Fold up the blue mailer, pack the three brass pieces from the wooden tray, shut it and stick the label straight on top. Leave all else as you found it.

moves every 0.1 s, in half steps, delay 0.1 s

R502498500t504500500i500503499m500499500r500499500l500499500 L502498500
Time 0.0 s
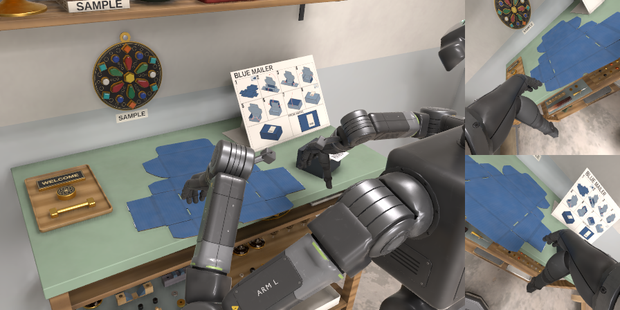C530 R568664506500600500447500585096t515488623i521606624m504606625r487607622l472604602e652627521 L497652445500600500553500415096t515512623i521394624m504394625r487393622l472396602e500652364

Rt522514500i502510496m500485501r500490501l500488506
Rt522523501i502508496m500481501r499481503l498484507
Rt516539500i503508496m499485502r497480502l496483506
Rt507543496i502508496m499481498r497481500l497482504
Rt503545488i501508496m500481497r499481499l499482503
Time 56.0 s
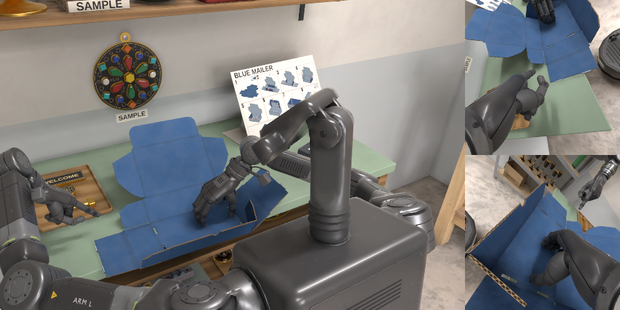C530 R499689484497600505412500453070t515504624i521589625m504589625r487589621l473590609e594661488 L403677452491599488432485429000t545416583i526359601m505472582r492476581l481467599e423649380

R502526500 Lt496501502i501495494m500498495r500498495l503501497
Lt497501501m500497495r500498495l503501497
Rt499501501i500501500 Lt498500501i500500499m500497495r500498495l503501496
Ri500502500m500501500 Lm500497495r500498495l503501496
Rt499502501 Li500502502m500497496r499497495l503501496
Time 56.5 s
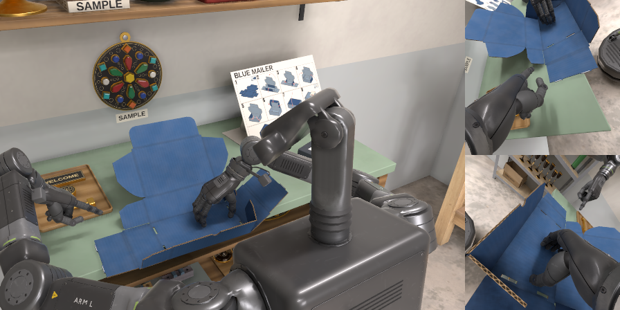C530 R498689484497600505412499453070t515503625i521588625m504588626r487589621l473590609e593662488 L403677452491599488432485429000t539417586i527356596m505467572r492473571l484469594e424649380

Li500501501m500497496r499497496l503501496
R506528501 L504510516504504498500m500497496r499497496l503501496
Rt499500500i500501500 L508536543507508495500m500496496r500497496l502501495
Rt500505500i500498500m500499500 L512558565511514493500m500496496r500496496l502501495
R504530501t500510500i500495500m500497499 L513564573511514493500m500497497r500496497l502501495
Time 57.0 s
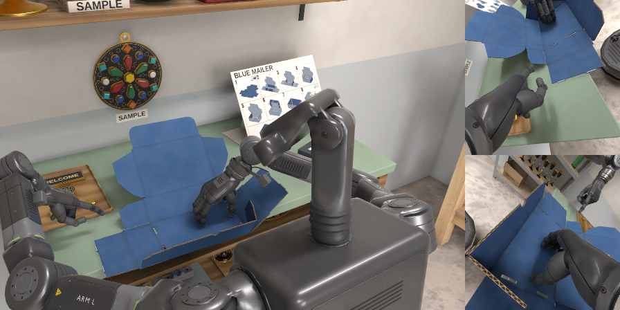C530 R499689484497600505412500453070t515503625i521588625m504588625r487589621l473590609e593662488 L404684459494600493428491432000t539417586i527357597m505462565r491468563l485471588e426650386

Rt501513500i500494501m500497500 L524552563509512493500r499496497l502501495
Rt500511500i500495501m500498500 L541534549r499496497l501501495
Rt500508500i500497500m500501500 L548512526l501501495
R504528499t500505500i500498500 L546492500500498502500l501501495e488526467
Rt500503500m500502500 L539474477497494506500l500501495
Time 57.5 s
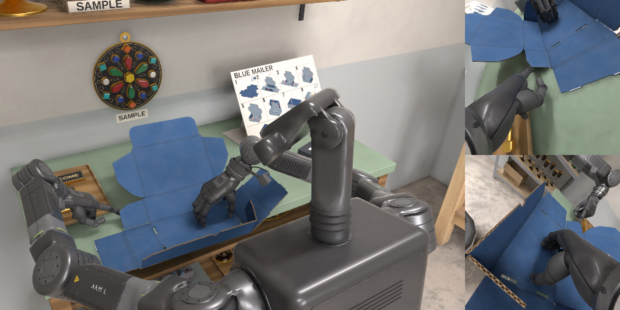C530 R498689484497600505412500453066t515506624i521588625m504587625r487589621l473590609e593661488 L413691469496600497424495435000t539417586i527357597m505460564r490462558l485472581e430654392

Rt500502500i500499501 L542462462491490509500l500501495
Rt500502500 L545456460487486512500l500500495
Rt500501500m500501500 L547456462486484514500i502500500l500500495
Ri500501500 L554460467486484514500i502500501l501500495
L563466476487482512500i502501502l501499495
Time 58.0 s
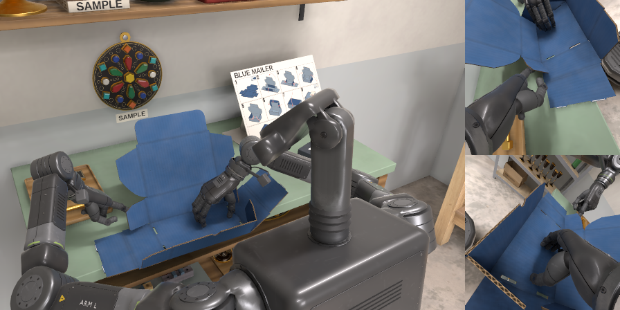C530 R498689484497600505412499453067t515506624i521588625m504588625r487589621l473590609e593662488 L424681460487598486434481428000t539417586i527357597m505460564r490462558l483473574e425655381

L569476487489484507500i502500501l501499495
L573482501493486505500i501499499l500499496
Rt500500501 L571492515496488502500i502495493l500499496
L566504530498488500500i501495493l500498496
Rm500501500 L552514542498490500500i501495493l500498496
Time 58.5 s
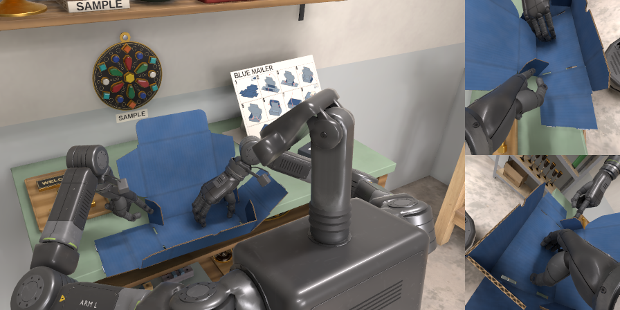C530 R498689484497600505412500453067t515506624i521588625m504588625r487589621l473590609e593662488 L440678460484597479444474421000t539417586i527357598m505460564r490462558l482471567e427656384

L536520548i500495493l500498496
L509510523500500500500i500495493l500498496
L479488477500504500500i499495493l500498496
L448476444502508498500i499495493l500498496
L426484441501512496500i499495493l500498496
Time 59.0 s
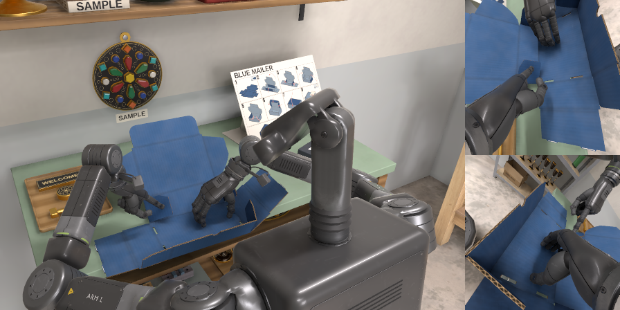C530 R498689484498600505412500453067t515506625i521588625m504589625r487589621l473590609e593661488 L440678461485597479444474421000t539417586i527351590m505460564r490462558l481468561e427657384

L423500435503512492500i500500499l500497496
L431508416504510483500i501503505l500497497e472502411
L456506393501502480500l499497497
L485502383498492484500i500502503l499497497
L509498380495484491500i500503503
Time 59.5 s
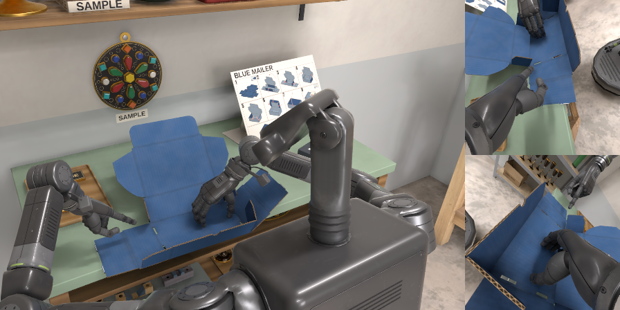C530 R498689484498600505412500453068t515505625i521587625m504589625r487589621l473590609e593662488 L427679438496598482438483423000t539417586i527354593m505460564r490462558l479463555e421657361

L521496378491478495500
L533502385489476493500i500502502
L553514398487476490500
L572528414486476486500
R506530501 L585536426486476484500
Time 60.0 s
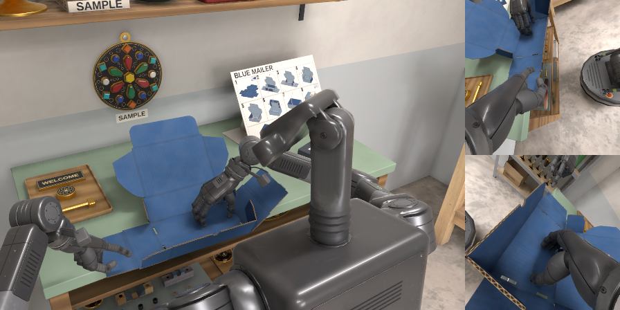C530 R498689484497600505412500453068t515505625i521587625m504589625r487589621l473590609e593662488 L436681413505597475451480415000t539417586i527357597m505460564r490462558l479462554e421652335

L574532446488480485500
L543518472493490491500
R506530503
L501500504500500498500
hold
